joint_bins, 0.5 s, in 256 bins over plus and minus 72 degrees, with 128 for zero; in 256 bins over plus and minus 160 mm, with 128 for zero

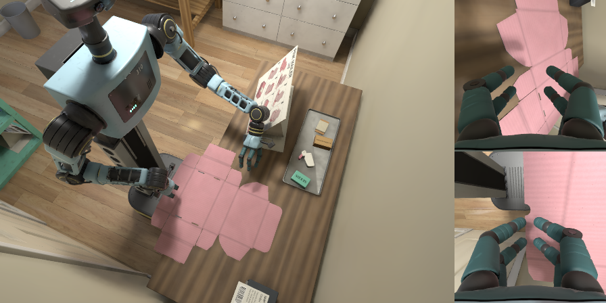R joints -30 9 -14 128 11 -102 18, 224 -154 42, -13 14 -98, 99 1 -13, 10, tips 19 -13 131, 19 13 131, -19 13 131, -19 -13 131. L joints 19 18 -22 80 66 -71 88, 504 73 87, 13 -71 -69, -27 -69 67, 46, tips 19 31 131, 19 -31 131, -19 -31 131, -19 31 131. Torso joints 809. Base. Camera 609 -398 1113, -19 43 -89, 91 41 0

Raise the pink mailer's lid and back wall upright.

129 128 128 113 128 142 126 24 128 128 128 128 128 128 128 128 128 128 128 128 128 128 128 128 128 128 128 104 128 128 128 128 128 128 128 128 128 128 128 128 128 128 128 128
